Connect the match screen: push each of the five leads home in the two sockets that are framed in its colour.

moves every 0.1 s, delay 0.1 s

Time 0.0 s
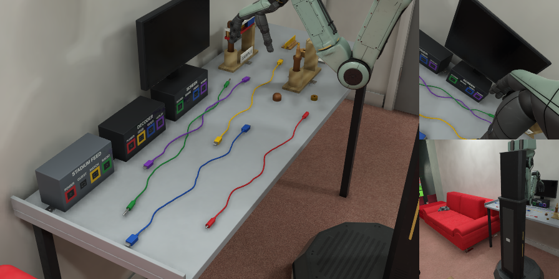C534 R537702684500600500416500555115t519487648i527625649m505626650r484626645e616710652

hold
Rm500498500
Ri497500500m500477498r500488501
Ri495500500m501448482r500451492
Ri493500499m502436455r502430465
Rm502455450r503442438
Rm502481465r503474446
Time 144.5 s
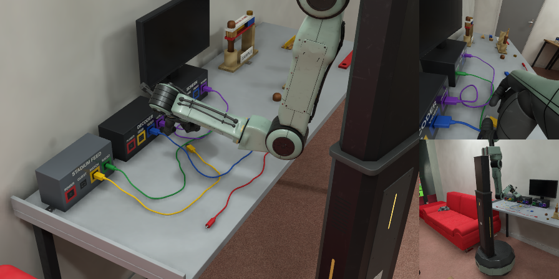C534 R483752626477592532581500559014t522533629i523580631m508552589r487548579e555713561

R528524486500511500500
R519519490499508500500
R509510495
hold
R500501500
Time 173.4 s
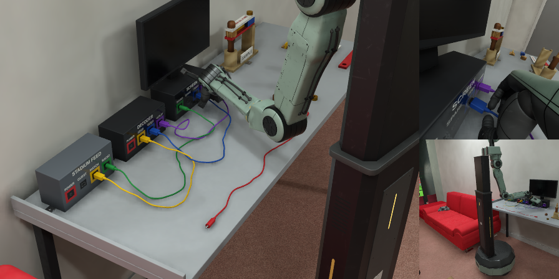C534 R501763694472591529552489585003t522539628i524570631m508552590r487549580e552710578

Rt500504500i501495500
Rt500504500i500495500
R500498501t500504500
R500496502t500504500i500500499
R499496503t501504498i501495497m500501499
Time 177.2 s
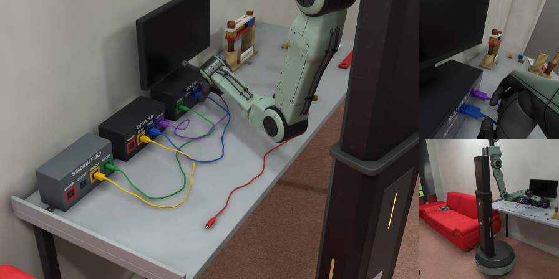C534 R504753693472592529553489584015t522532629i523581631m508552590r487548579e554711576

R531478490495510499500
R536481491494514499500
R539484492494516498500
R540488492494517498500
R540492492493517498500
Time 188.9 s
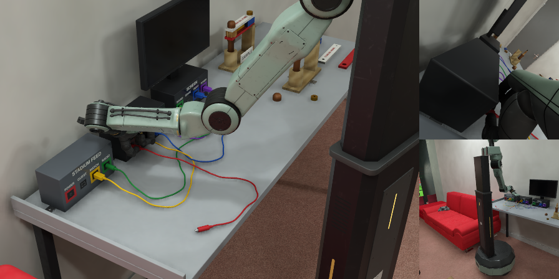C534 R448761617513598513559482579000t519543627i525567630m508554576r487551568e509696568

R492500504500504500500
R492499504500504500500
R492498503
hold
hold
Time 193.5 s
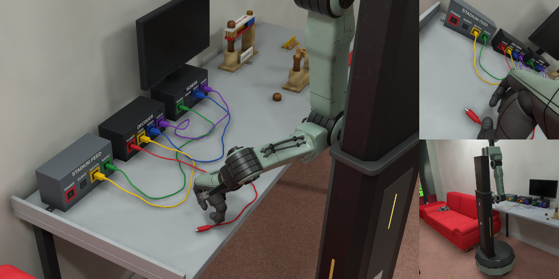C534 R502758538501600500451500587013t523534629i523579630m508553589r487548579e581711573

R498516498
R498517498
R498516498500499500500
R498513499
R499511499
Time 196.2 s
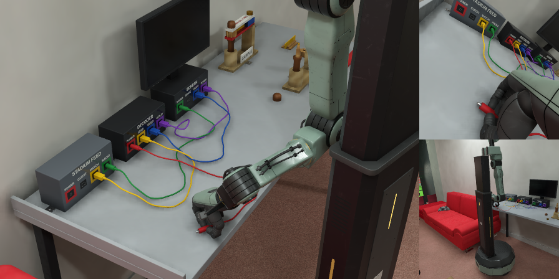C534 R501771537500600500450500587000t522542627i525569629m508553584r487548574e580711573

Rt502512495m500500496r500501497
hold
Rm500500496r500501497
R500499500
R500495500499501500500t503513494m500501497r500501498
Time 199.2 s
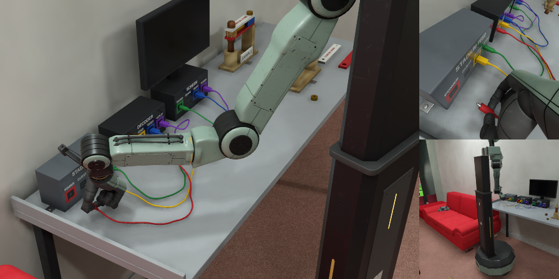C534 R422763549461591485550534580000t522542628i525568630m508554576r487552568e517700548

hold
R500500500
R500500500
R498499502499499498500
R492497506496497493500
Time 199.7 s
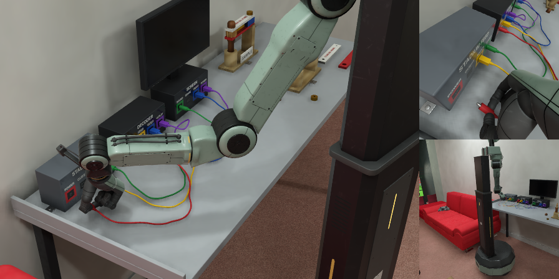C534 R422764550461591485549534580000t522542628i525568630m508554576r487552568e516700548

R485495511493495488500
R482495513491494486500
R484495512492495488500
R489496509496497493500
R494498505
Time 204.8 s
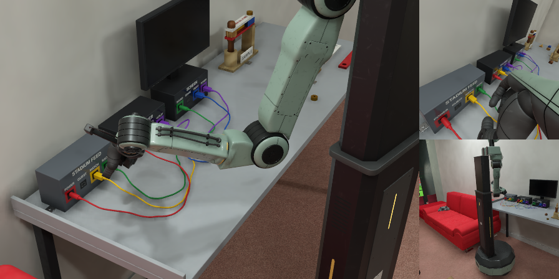C534 R441732557458591504514502599011t522535629i523578630m508552589r487548579e542710550

R541494505501482498500
R538500505501482498500
R531504505502486498500
R522504503501490499500
R511503501
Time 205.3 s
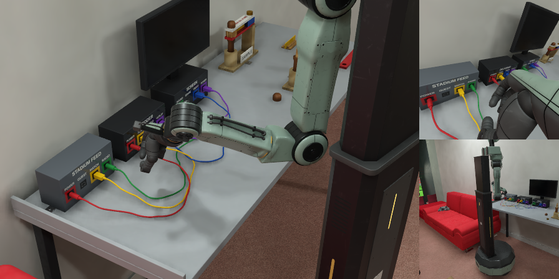C534 R460732559461592494486500599011t522535629i523578630m508552589r487548579e566713558

R503502500500499500500
hold
R499500500
hold
hold
R500498500t500496500i500504500
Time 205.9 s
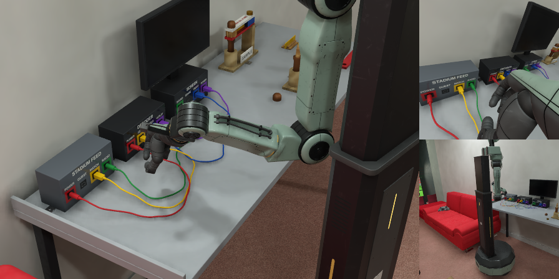C534 R461732559461592494485500599011t522535629i523578630m508552589r487548579e567713558

R500497500t500492501i499507500
R500497500t500490501i499510500
R500497500i499507500
R500497500t500496499
R500497500
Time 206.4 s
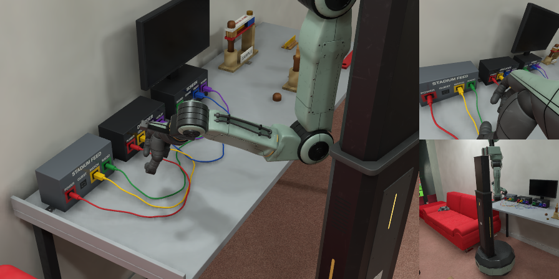C534 R461730559461592494485500599027t522524629i522589630m508552589r487548579e566713558

R500498500
hold
hold
hold
hold
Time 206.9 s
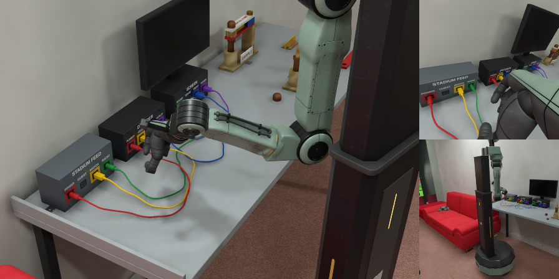C534 R461730559461592494485500599028t522524628i522589630m508552589r487548579e566713558

hold
hold
hold
hold
hold
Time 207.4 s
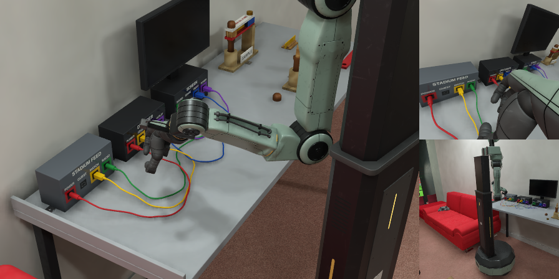C534 R461730559461592494485500599028t522524628i522589630m508552589r487548579e566713558

done
